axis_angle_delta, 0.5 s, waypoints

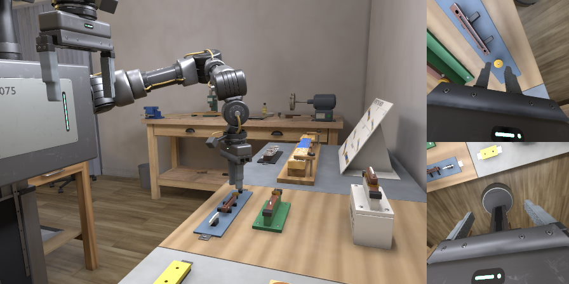R 376 -91 334, 0 0 -100, 0 -100 0, 110. L 515 311 57, 0 0 -100, -72 70 0, 30. Base. Camera 779 -487 339, -38 91 -19, 92 38 -3

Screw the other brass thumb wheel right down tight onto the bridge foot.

right position: 0.0 0.0 0.0
left position: 0.0 0.0 -2.6; rotation: -0.01 0.01 1.00 2.0
base: 0.0 0.0 0.0
